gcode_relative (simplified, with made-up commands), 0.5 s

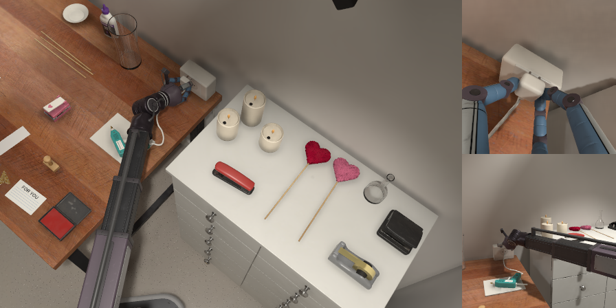R 929 -318 121, 65 -60 -47, -69 -73 -1, 20, tips 0 -40 145, 4 5 145, -5 5 145. Camera -27 -281 1509, 43 -11 -90, -11 -99 6

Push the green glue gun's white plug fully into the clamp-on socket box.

G91 G1 X0.0 Y0.2 Z-44.5 A-0.7 B-0.8 C0.0 S44.8
